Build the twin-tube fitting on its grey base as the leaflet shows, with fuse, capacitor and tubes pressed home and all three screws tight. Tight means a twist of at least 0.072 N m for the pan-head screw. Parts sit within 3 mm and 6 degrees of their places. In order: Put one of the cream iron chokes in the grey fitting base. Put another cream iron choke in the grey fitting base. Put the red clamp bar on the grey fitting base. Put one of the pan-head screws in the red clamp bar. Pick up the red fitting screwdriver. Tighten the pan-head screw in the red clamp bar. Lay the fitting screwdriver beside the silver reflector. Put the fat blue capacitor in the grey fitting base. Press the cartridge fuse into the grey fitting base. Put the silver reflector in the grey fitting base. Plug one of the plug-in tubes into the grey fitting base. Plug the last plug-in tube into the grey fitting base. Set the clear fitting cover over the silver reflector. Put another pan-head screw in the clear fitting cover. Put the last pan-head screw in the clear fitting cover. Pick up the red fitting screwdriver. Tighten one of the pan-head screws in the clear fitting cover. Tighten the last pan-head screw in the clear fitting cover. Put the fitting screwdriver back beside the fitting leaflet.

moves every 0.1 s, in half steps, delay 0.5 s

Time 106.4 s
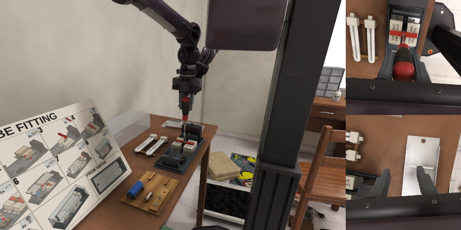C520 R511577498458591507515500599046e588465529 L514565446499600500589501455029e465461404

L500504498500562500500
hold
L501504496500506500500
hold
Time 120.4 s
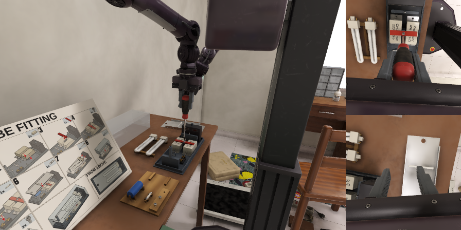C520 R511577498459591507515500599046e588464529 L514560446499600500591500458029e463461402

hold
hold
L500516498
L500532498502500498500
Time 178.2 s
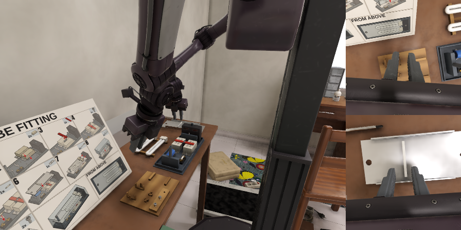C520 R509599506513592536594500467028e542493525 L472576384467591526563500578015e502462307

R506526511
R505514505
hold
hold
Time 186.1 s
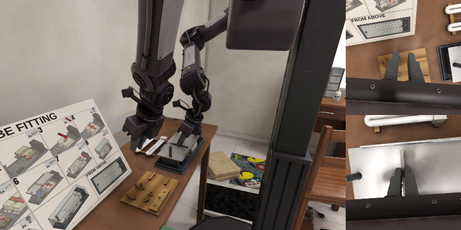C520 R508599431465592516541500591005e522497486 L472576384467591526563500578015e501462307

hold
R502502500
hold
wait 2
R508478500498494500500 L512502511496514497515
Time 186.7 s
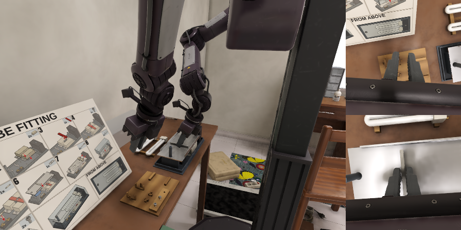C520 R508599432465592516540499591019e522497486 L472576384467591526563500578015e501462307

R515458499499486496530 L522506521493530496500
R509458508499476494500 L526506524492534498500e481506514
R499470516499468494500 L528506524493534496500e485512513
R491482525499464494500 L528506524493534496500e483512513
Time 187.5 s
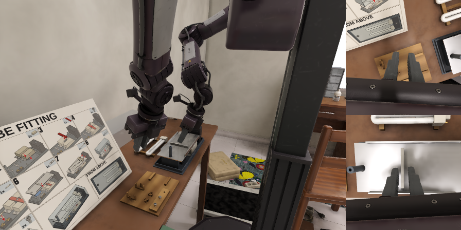C520 R509592432466594510527499596019e520490492 L476578388474592528577502563024e497464310

R486498530496464497500e526486563 L526506524498536498500e483514513
R487498532496462499500e534496564 L526506524498536498500
R487498532496462499500e536500561 L528506524500534498500
R485500532496462499500e538502555 L526506524500534498500
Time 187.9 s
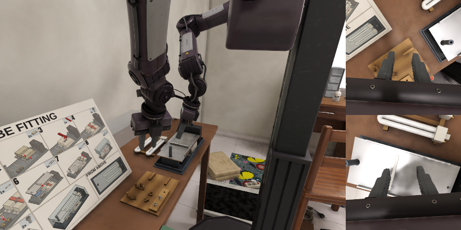C520 R506590438469595501500499600046e518479501 L482580393485594530592502540030e494466313

R486500530498462502500e539506549 L526506522502534498500
R486498530497464504500e540506545 L524506521502536498500
R485500532495464503500e538506541 L526508522502536498500
R485500532495464503500e528494532 L526508524504534499500
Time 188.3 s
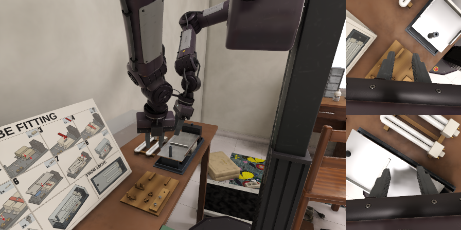C520 R502590445472596491471501596046e525477515 L487581398495595531599501513030e490468316

R487500532495464503500e525496526 L524510523506534499500
R485502532495462505500e526500524 L524516523506530499500
R488504530494462507500e521498519 L522520523504524499500
R486506530494464509500e519504514 L515512515
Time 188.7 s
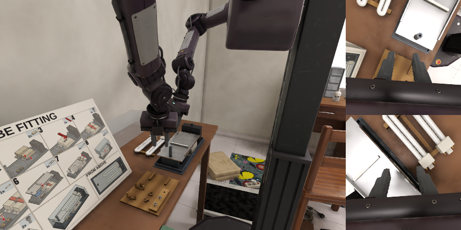C520 R498590452476595481446503584046e533478525 L492583403505594533599500486030e485470321

R488512526494466507500e516510510 L505502505500504500500
R491524514494470507500
R489532504494474507500
R496522499497486504500e496520489 L502500498
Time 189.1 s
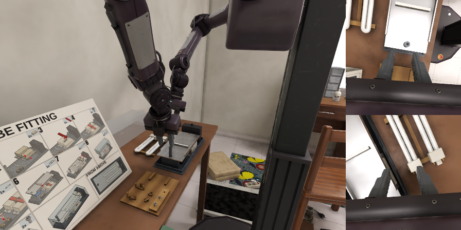C520 R495590459480594471424503565046e539477530 L497586408514593534593500463030e481473327

R500506500500496502500
hold
hold
R501516496
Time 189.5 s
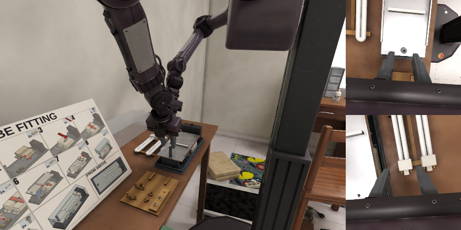C520 R492594463482591463411501546046e541479531 L498587409516593534591500459030e480474328

R498534489
R497540483
R497538483
R499530487
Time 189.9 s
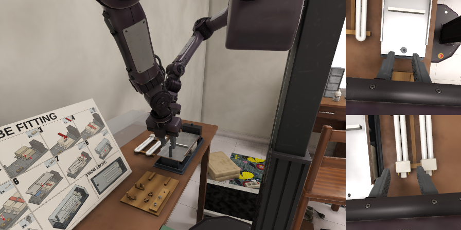C520 R491597463483590461408500540046e541481530 L498587409516593534591500459030e480474328

R498522491 L502498500
R501512496
hold
R502500500
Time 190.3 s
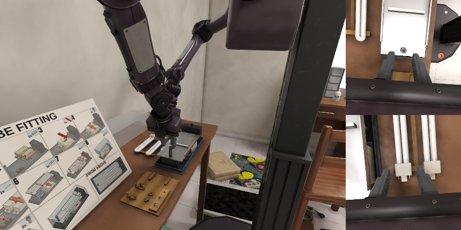C520 R490604461483590461408500540046e538487525 L498587409516593534591500459030e480474328

R502498500502500500475
R502498500
hold
hold
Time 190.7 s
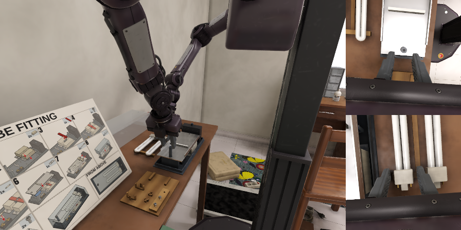C520 R490608459483591461408500540046e537490523 L498587409516593534591500459030e480473328

hold
hold
hold
hold
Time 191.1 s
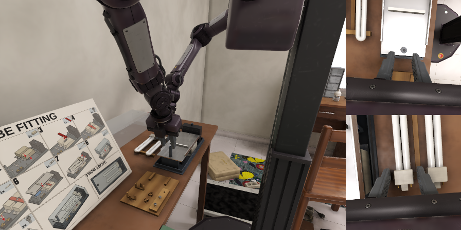C520 R489608459483591462408500540046e537490523 L498587409516593534591500459030e480473328

R510470500 L508520510
R523440499 L511540517
R547432500 L511542517
R574440499 L509532514502498502470
R587454496 L506518509
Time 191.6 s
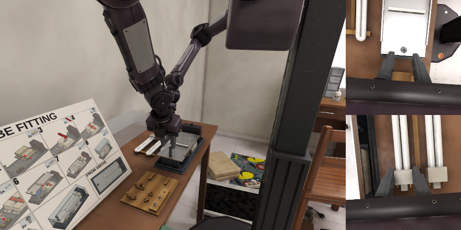C520 R490608459483591462408500540031e537490523 L498587409516593534591500459030e480473328

R585472493498500502500e556500536 L504504503500500500500
R560502496e545520520
R533526499
R512522501
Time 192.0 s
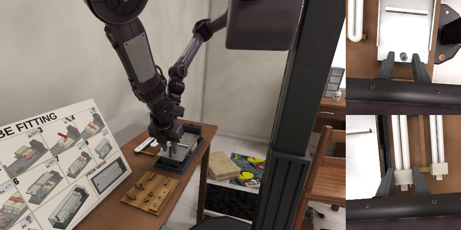C520 R499595459483591462409500540031e543482532 L499596413515593534592500460030e478479334

R504508499
hold
hold
R502498500
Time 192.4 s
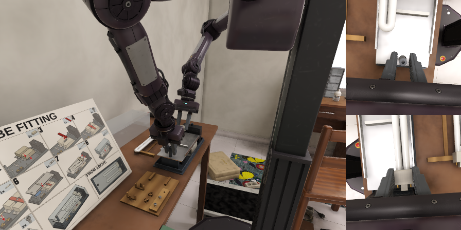C520 R513594458482590461409499541031e552484537 L500597413515593534592500460012e478480335

hold
hold
hold
hold
hold
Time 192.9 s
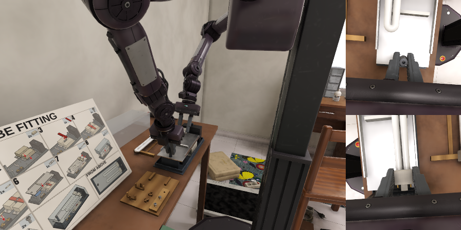C520 R513596458482590461409499540031e552484537 L500597413515593534591500460012e478480335

R500498498
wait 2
R500500500
hold
R504500503
R505504505
R508504510500500498500
R509502516
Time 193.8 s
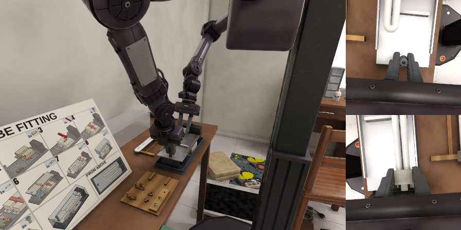C520 R513595457482590461409499540031e552484536 L500597413515593534591500460012e478480335

R507500516
hold
hold
hold
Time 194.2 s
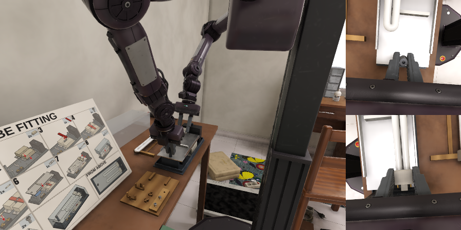C520 R513596458483590461409500540031e552484537 L500597413515593534591500460012e478480335

R506500509 L501500496
R509500516e519502508 L499500494
R510500519e525506509 L496500489
R512500521e521502508 L497500487
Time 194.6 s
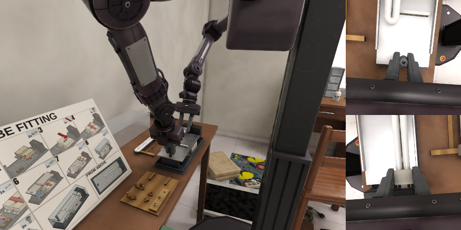C520 R514596460483591461409500540031e553484538 L500597413515593534591500460012e478480335

Re511500504 L497500485
hold
R505500507 L499500487
R504500503 L502500492
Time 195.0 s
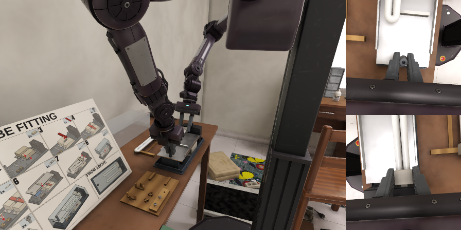C520 R514596461482590460408500540031e556484539 L500596413515592535591500459012e478480335

R500500498 L503500496
R499500494
L502500498
hold
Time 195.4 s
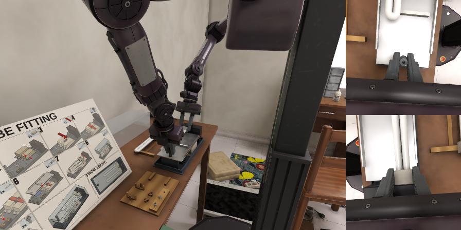C520 R515596462482590460409500540031e558485539 L499596413516592535591500459012e478480335

hold
R500500492498500502514
R500500492498500502507
hold
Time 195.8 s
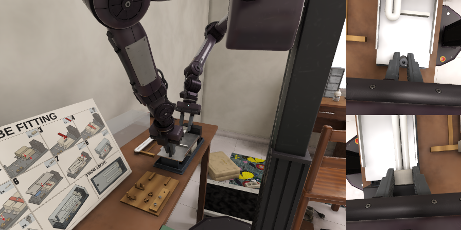C520 R515596462483591462409500541031e557485539 L499596413515592535591500459012e478480335

hold
hold
R500498498500500500500
hold
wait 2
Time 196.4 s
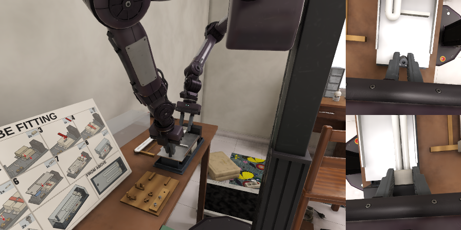C520 R515596462483591462409500540043e557485538 L499596413515593535591500460012e478480335

R502468509
R494440519500500500508
R461448520
R425470519
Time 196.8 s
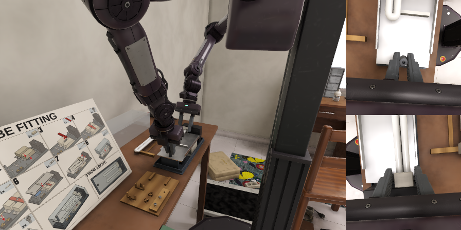C520 R514596461483591462409500540038e556485538 L499597413515593535592500460012e478480335

R403486516
R399496516
R403510516
R409522514
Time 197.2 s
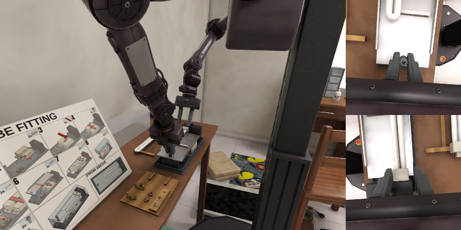C520 R513588464483591462409500541038e559481541 L499597413515593535592500460012e478480335

R436544505
R462554496
R485538495
hold
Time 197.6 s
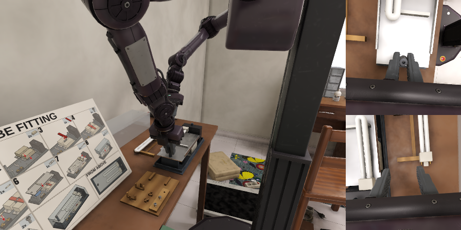C520 R488587469483591461409500540046e546480535 L500597413515593535592500460012e478480335

hold
hold
hold
hold
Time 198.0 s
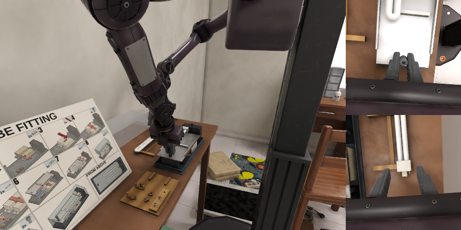C520 R478597469484591461409501540046e539485527 L500597413515593535592500460012e478480335

R501516494500502500500
R499534487
R497540483
R497538485500500502500
R499530487
